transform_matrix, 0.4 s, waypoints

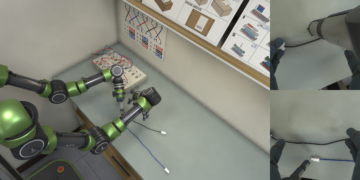R 651 -156 57, -1 14 -99, 7 -99 -14, 122, tips 0 -70 146, 12 69 147, -12 69 146. L 600 -66 33, -8 -12 -99, -51 -85 14, 122, tips 0 70 146, 12 -69 146, -12 -70 146. Base. Camera 91 -786 1218, 43 49 -76, 76 -65 0
right matrix: 0.997 0.071 -0.011 0.651 0.072 -0.988 0.139 -0.156 -0.001 -0.140 -0.990 0.057; gripper: 0.122; thumb: 0.000 -0.070 0.146; index: 0.012 0.069 0.147; middle: -0.012 0.069 0.146
left matrix: 0.857 -0.510 -0.075 0.600 -0.516 -0.848 -0.123 -0.066 -0.001 0.144 -0.990 0.033; gripper: 0.122; thumb: 0.000 0.070 0.146; index: 0.012 -0.069 0.146; middle: -0.012 -0.070 0.146
base: 0.000 0.000 0.000

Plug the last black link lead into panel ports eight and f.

right matrix: 0.997 0.071 -0.011 0.651 0.072 -0.988 0.140 -0.156 -0.001 -0.140 -0.990 0.057; gripper: 0.123
left matrix: 0.874 -0.480 -0.073 0.602 -0.486 -0.865 -0.124 -0.058 -0.003 0.144 -0.990 0.049; thumb: 0.000 0.069 0.146; index: 0.012 -0.068 0.147; middle: -0.012 -0.071 0.146
